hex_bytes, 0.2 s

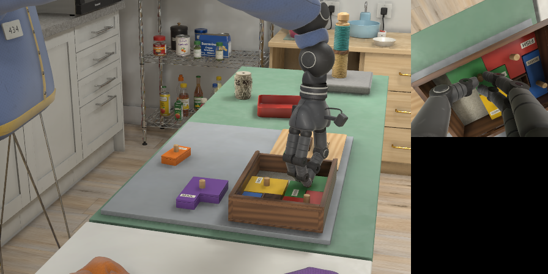R 226 576 1352, -5 99 -10, -70 -11 -71, 1, tips 0 -13 176, 15 15 179, -15 6 175. Camera 643, 0 34 94, 100 0 0

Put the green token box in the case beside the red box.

7FC7FD8008028057ACFFF8007CB81780083180F800800800
